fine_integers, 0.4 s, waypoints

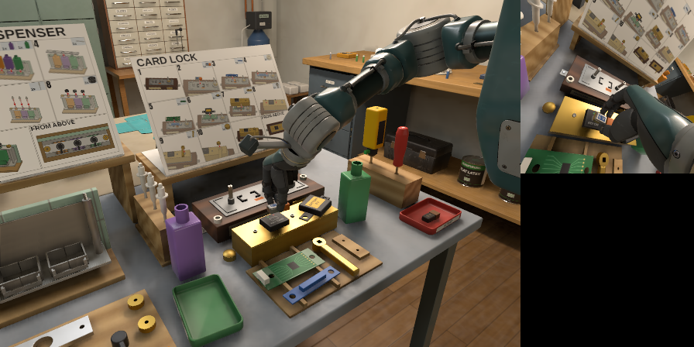R 466 123 907, -1 0 -100, 99 -17 -1, 15, tips 15 30 124, 23 60 126, 6 61 125, -10 42 56, -22 42 51. Camera -84 472 1288, 78 -44 -44, -50 -87 -1
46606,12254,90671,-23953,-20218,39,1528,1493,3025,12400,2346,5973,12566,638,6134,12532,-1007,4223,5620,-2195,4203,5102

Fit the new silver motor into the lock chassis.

56190,11932,90423,-22801,-21488,-7,56,1634,4485,11969,2273,5197,12356,602,5544,12310,-1057,4174,5679,-2158,4204,5089
